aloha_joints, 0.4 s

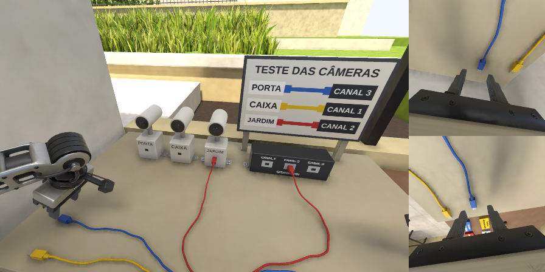R joints 36 89 -45 117 -114 94 -59, 331 -482 60, -1 -38 -92, 100 -3 1, 47. L joints 67 66 -74 113 -124 106 -55, 410 391 59, 7 48 -88, -99 14 -1, 47. Torso joints 385. Base. Camera 130 7 443, 86 6 -50, 8 -100 0
[1.175, 1.146, -1.291, 1.974, -2.161, 1.857, -0.961, 0.43, 0.629, 1.559, -0.785, 2.050, -1.995, 1.634, -1.032, 0.43, 0.385, 0.000, 0.000, 0.000]

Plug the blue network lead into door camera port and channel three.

[1.166, 1.177, -1.286, 1.972, -2.151, 1.853, -0.943, 0.43, 0.617, 1.590, -0.794, 2.045, -1.974, 1.615, -1.001, 0.43, 0.385, 0.000, 0.000, 0.000]
